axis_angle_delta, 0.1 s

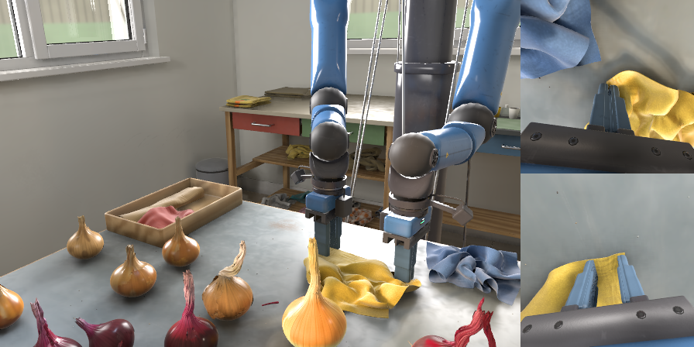R 509 25 13, 0 0 -100, -100 7 0, 30. L 529 193 14, 0 0 -100, 100 -5 0, 2. Base. Camera 1262 435 452, -75 -58 -31, -60 80 -3

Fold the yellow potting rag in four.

right position: 0.0 0.0 -0.3; gripper: 2.5
left position: 0.0 0.0 -0.1; gripper: 0.3
base: 0.0 0.0 0.0
